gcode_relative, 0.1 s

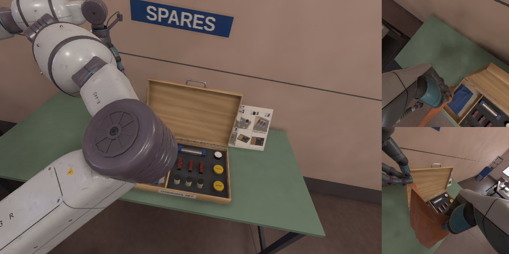R 650 -23 502, -3 7 -100, 77 -63 -7, 0, tips 21 51 154, 30 64 155, 8 60 154. L 823 81 503, 9 -66 -74, 10 -73 67, 0, tips 21 -55 152, 31 -67 156, 7 -52 149. Base. Camera 296 -562 928, 67 31 -67, 52 -84 13

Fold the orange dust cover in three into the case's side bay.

T1 G91 G1 X-0.6 Y7.3 Z1.9 A-0.1 B-0.4 C0.8 S0.5
T2 G91 G1 X-2.0 Y8.7 Z-3.6 A0.0 B0.0 C-0.3 S0.5
